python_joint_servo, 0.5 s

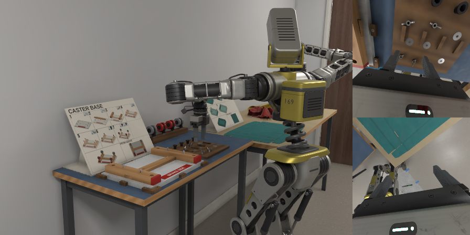R joints 23 110 0 114 -63 103 -157, 292 -408 319, 0 0 -100, 0 -100 0, 110. L joints 84 70 -98 131 79 -81 84, 321 258 78, 0 0 -100, 38 -92 -1, 60. Torso joints 398. Base. Camera -991 1247 506, 82 -53 -19, -54 -84 0
right.servo_j([0.400, 1.919, 0.001, 1.992, -1.095, 1.801, -2.736])
right.gripper.move(0.110)
left.servo_j([1.461, 1.229, -1.708, 2.278, 1.386, -1.419, 1.461])
left.gripper.move(0.060)
torso.move(0.398)
base.move(0.000, 0.000, 0.000)

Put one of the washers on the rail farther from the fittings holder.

right.servo_j([0.402, 1.919, 0.001, 1.993, -1.093, 1.801, -2.735])
left.servo_j([1.402, 0.795, -1.685, 2.139, 1.345, -1.437, 1.762])
